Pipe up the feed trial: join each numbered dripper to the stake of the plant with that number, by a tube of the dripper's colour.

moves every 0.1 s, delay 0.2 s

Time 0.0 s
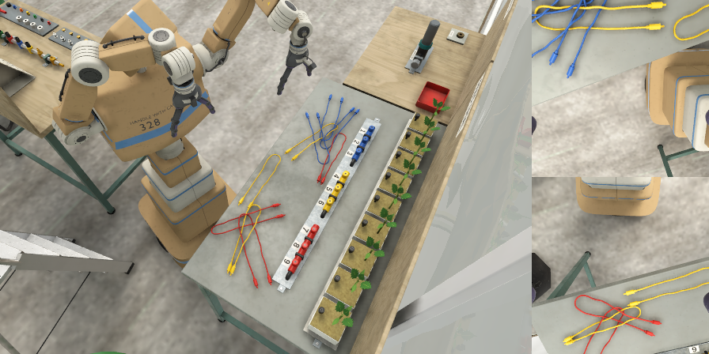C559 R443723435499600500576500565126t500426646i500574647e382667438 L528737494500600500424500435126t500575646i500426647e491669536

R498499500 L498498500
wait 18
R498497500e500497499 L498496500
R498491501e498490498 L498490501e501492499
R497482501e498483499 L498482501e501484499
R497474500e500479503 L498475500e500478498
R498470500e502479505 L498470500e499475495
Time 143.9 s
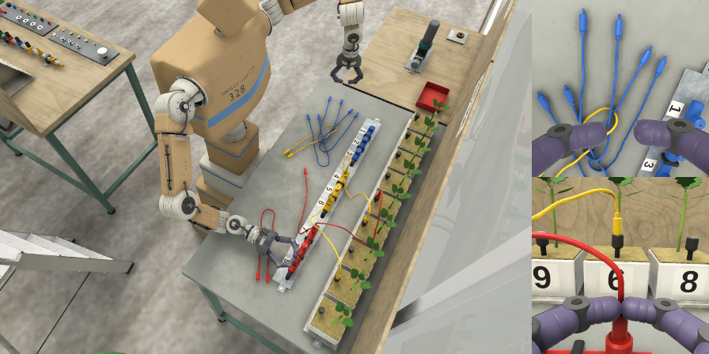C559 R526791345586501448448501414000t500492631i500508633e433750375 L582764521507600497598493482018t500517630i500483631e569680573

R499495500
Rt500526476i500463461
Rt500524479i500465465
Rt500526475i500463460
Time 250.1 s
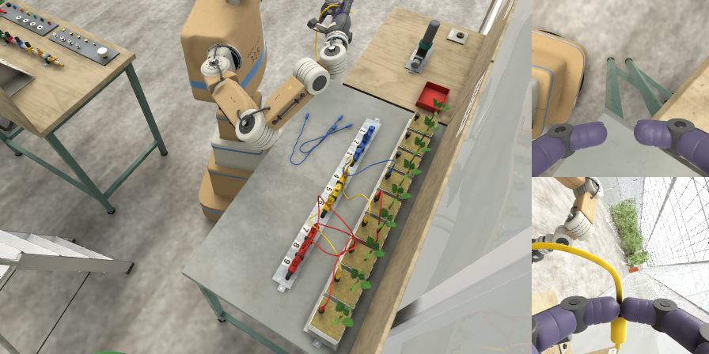C559 R555658487519500598533406494000t500491630i500507632e494693403 L573764602507600499599494516018t500518630i500483631e542677646

hold
hold
R500506501
R501516502
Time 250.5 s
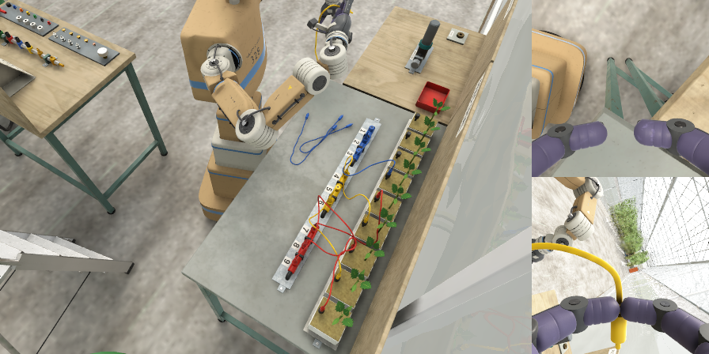C559 R555658487519500598533406494000t500491630i500507632e494693403 L573764602507600499599494516018t500518630i500483631e542677646

R504532503500500501500
R506546503
R507558502499501503500
R506562500498502504500e490519495
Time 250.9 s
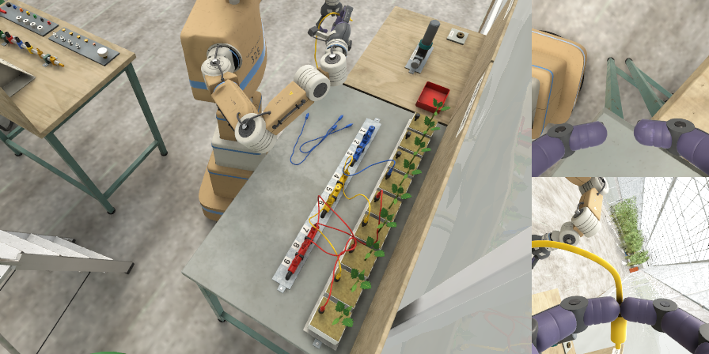C559 R557667488519500598534406494000t500491630i500507632e493696402 L573764602507600499599494516018t500518630i500483631e542677646

R505564497496503506500
R503561492495505509500
R502559482493508513500
R500553473492511517500t500516489i500475481
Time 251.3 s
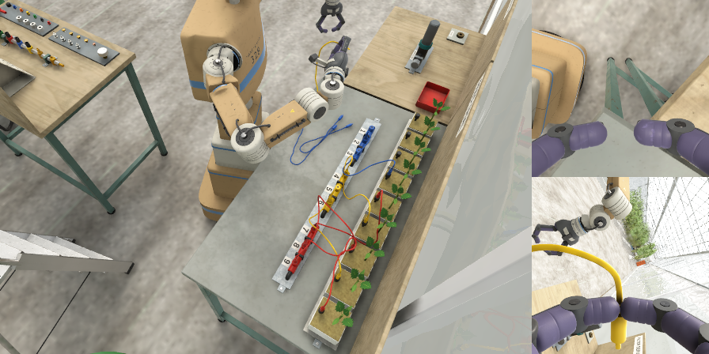C559 R560693487522505597540408495000t500491630i500507632e489705400 L573764602507600499599494516018t500518630i500483631e542677646

R499547462491514520500
R499538455492517521500
R501533449493522522500t500519485i500472476
R501529449494524521500t500521483i500469472
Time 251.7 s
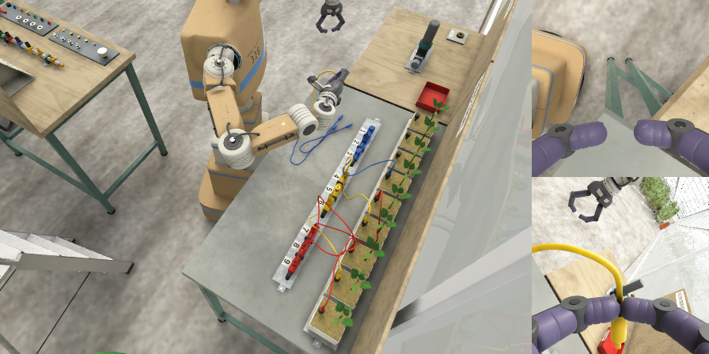C559 R561715474535522591561421496000t500491631i500507632e480707397 L573764602507600499599494516018t500518630i500483631e542677646

R501530449496528521500t500523480i500466467
R500532453499532519500t500525477i500464462
R499536458502536517500t500527474i500462457
R499538463505538513500
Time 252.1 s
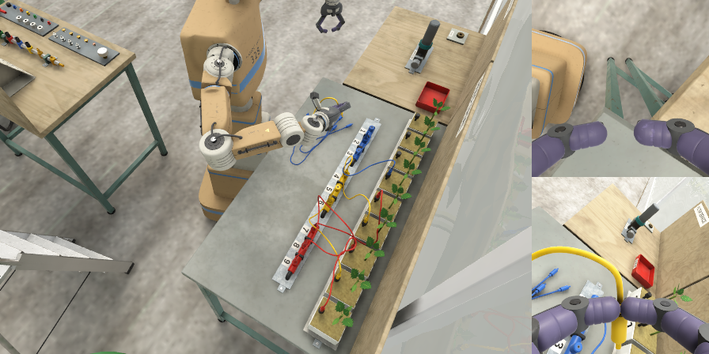C559 R562727455552538576575438479000t500492631i500508632e467705395 L573764602507600499599494516018t500518630i500483631e542677646

R500541467509540508500
R500544471512542504500
R500546475516542498500
R501546478518539492500
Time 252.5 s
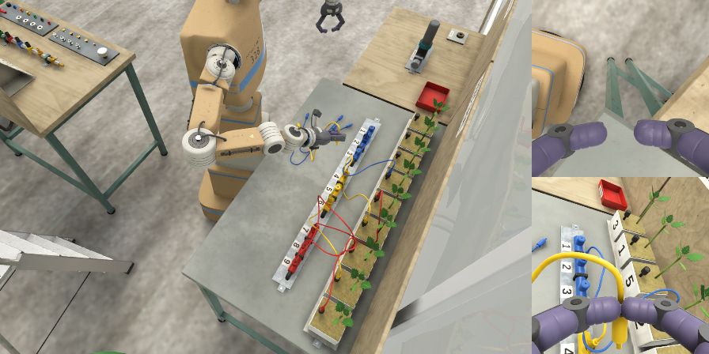C559 R563746436579547540559457432000t500492631i500508632e455704395 L573764602507600499599494516018t500518630i500483631e542677646

R502547478520535488500
R503544479519531485500
R506542480517526481500
R511545481517523477500e543576525
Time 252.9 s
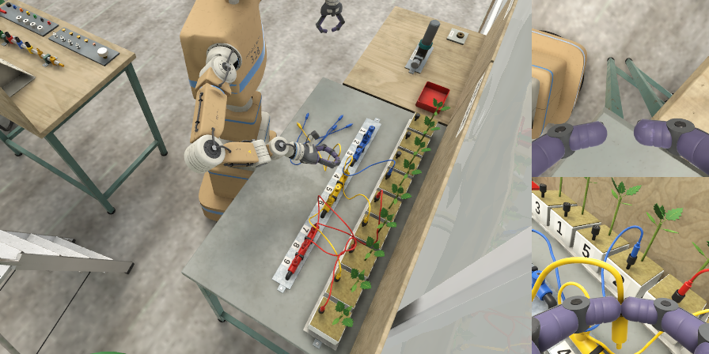C559 R565764426595532505513476404000t500492631i500508632e457711395 L573764602507600499599494516018t500518630i500483631e542677646

R513537486512516479500e536567530
R513524493506509484500e525547526
R509511498502504491500
hold
